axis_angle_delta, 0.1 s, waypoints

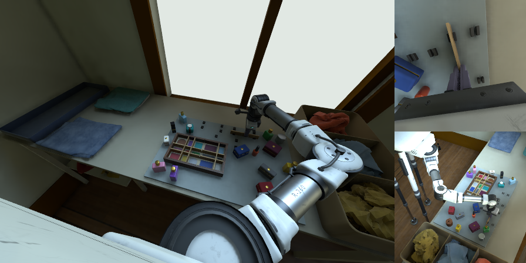R 822 -126 38, -1 1 -100, 100 -2 -1, 3. Base. Camera 247 21 621, 65 18 -74, 26 -97 0

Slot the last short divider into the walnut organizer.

position: 0.0 0.0 0.3; rotation: 0.34 -0.70 0.63 0.6; gripper: 0.0
base: 0.0 0.0 0.0
